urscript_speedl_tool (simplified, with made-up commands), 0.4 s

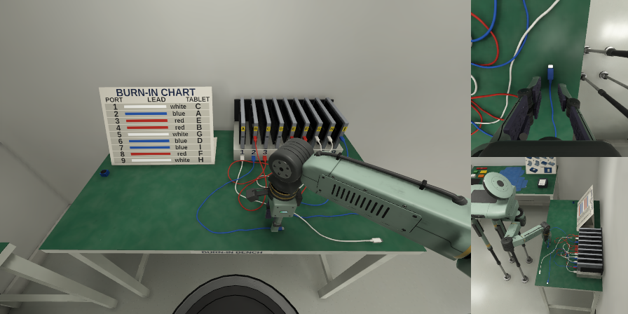R 112 504 264, 0 100 0, -1 0 -100, 29. Base. Head 0 43. Camera 1353, 0 69 73, 100 0 0

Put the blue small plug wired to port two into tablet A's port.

speedl(in_tool([0.006, 0.004, 0.012, 0.00, 0.00, 0.00]), a=5)
rq_move(215)
set_base([0.000, 0.000, 0.000])
set_head([0.00, 0.00])
